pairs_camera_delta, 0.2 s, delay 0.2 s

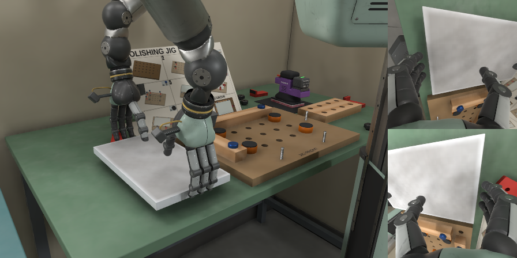R -164 15 891, 17 98 13, -57 -1 82, 112, tips 0 -66 145, 23 64 146, 0 64 147, -23 64 147. L -21 84 713, -18 81 56, -57 -55 61, 112, tips 0 66 145, 23 -64 147, 0 -64 147, -23 -64 147. Base. Camera 405, 0 -93 -36

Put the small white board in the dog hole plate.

R: position x=+5 y=+26 z=+3 rotation rx=+0.0 ry=+0.0 rz=+0.2 grip=-1 thumb thumb_x=+0 thumb_y=-1 thumb_z=+0 index index_x=+0 index_y=+0 index_z=+0 middle middle_x=+0 middle_y=+0 middle_z=+0 ring ring_x=+0 ring_y=+0 ring_z=+0 | L: position x=-4 y=+23 z=+17 rotation rx=+0.1 ry=+0.0 rz=+0.0 thumb thumb_x=+0 thumb_y=+0 thumb_z=+0 index index_x=+0 index_y=+0 index_z=+0 middle middle_x=+0 middle_y=+0 middle_z=+0 ring ring_x=+0 ring_y=+0 ring_z=+0 | base forward=+0 left=+0 turn_left=+0.0
